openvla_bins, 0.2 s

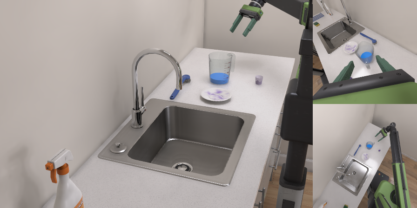R 423 -373 2081, -54 84 -2, -58 -36 73, 79. Camera 1782, -2 -89 -46

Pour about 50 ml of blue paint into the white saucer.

128 144 136 129 129 126 184
